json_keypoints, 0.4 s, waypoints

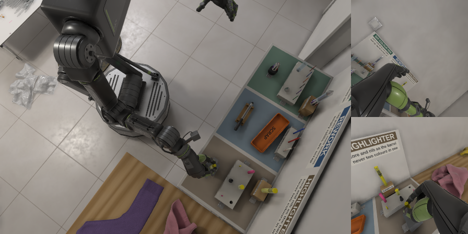R 545 -440 113, 71 23 -66, 32 -95 2, 1, tips 15 34 124, 16 57 126, 6 44 66, -10 41 59, -21 40 54. L 438 69 325, -11 -99 13, -98 8 -18, 96, tips 15 12 123, 21 -106 124, 4 -106 125, -13 -107 122, -28 -104 102. Base. Camera 421 -550 1061, -6 27 -96, 98 20 0
{"right": {"points": [459.6, -467.0, 192.3, 541.8, -429.4, 112.6, 548.6, -449.8, 112.9], "thumb": [15.0, 34.1, 124.2], "index": [15.9, 57.0, 125.5], "middle": [6.3, 44.1, 66.2], "ring": [-9.6, 41.1, 59.3], "little": [-21.5, 40.5, 54.0]}, "left": {"points": [450.9, 187.1, 309.6, 381.0, 73.7, 314.8, 494.6, 63.9, 335.8], "thumb": [15.0, 12.0, 123.1], "index": [21.1, -105.6, 124.2], "middle": [4.0, -106.2, 125.3], "ring": [-12.6, -106.9, 121.5], "little": [-28.1, -104.4, 102.2]}, "base": [0.0, 0.0, 0.000]}

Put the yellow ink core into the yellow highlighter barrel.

{"right": {"points": [464.5, -469.2, 204.3, 543.7, -423.5, 124.2, 556.3, -460.1, 125.1], "thumb": [15.2, 22.1, 124.3], "index": [14.9, 71.1, 125.6], "middle": [6.3, 44.1, 68.2], "ring": [-9.6, 40.6, 61.8], "little": [-21.4, 39.9, 56.0]}, "left": {"points": [450.8, 187.0, 309.7, 380.8, 73.7, 314.9, 494.5, 63.8, 335.9]}, "base": [-0.1, -0.1, 0.000]}
